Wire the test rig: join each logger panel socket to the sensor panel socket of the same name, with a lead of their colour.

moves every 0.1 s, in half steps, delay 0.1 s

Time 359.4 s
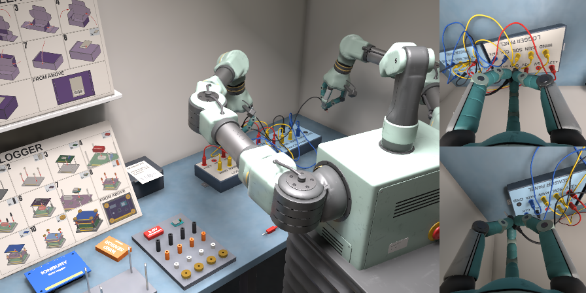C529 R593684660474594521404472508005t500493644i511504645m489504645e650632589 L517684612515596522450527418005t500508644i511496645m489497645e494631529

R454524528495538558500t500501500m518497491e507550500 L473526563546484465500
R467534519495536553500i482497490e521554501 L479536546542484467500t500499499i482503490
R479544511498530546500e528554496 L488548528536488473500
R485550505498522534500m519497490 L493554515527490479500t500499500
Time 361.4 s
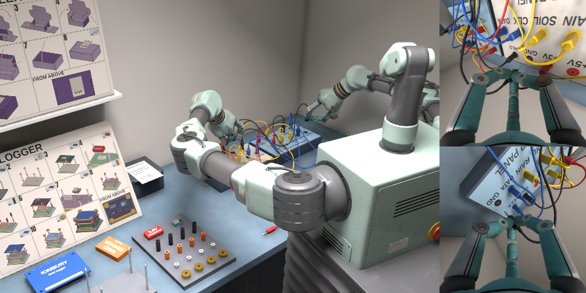C529 R583700667442575531434434536005t500493644i511504645m489504645e655650589 L512699627535575557473566430004t500506644i511496645m489496645e484656522

Rt500500499
Rt500500499
hold
hold
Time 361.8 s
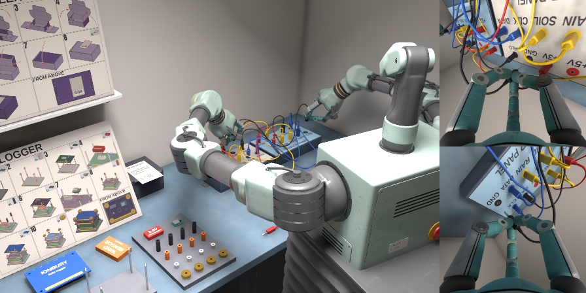C529 R583700667442575531434434536005t500492644i511504645m489504645e655650589 L512699627535575557473566430004t500506644i511496645m489496645e484656522

R497510493499500497500 L499514497497500501500
R498524492499500494500 L499530497494500501500
R496532491 L499538497
R499528494 L499530497
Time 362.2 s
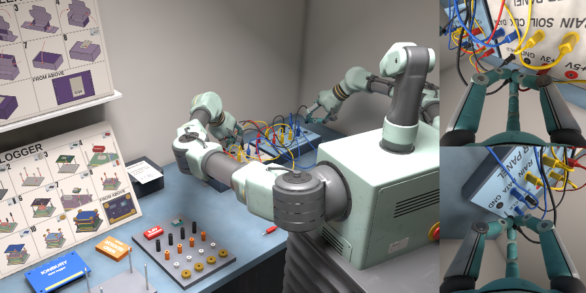C529 R583703666443577530432436536005t500492644i511504645m489504645e655650589 L512702627535576555473564428004t500506644i511496645m489496645e485656523

R499518494501500498500 L498520496
R499510494 L500512496
R499508494 L500510496
R499514494 L500514496
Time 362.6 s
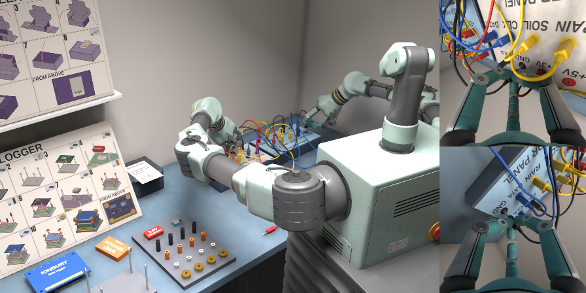C529 R583707666444577530432436536005t500492644i511504645m489504645e654652589 L512707627534576555473564428004t500506644i511496645m489496645e487659523

R499520494 L500520496
R500522496 L500524496499500502500
R500518496 L500520496m516507491
hold
